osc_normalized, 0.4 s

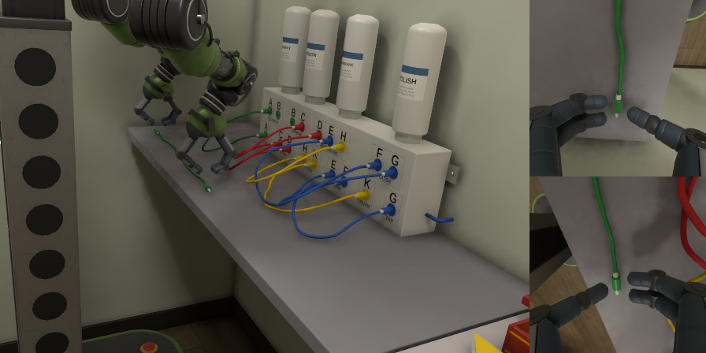R 235 -25 34, 2 -13 -99, 99 -11 3, 22, tips 0 -19 128, 12 19 130, -12 20 130. L 249 414 33, 4 12 -99, -100 6 -3, 22, tips 0 19 128, 12 -20 130, -12 -20 130. Base. Camera -188 -1060 436, 46 82 -34, 89 -46 9

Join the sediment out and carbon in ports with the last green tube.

[-0.004, -0.013, -0.142, 0.004, 0.001, -0.008, 0.80, 0.000, 0.018, -0.006, 0.000, -0.016, -0.004, 0.000, -0.012, -0.004, 0.001, 0.007, -0.144, 0.000, 0.008, 0.007, 0.81, 0.000, -0.020, -0.002, 0.000, 0.019, -0.005, 0.000, 0.019, -0.006, 0.000, 0.000, 0.000]
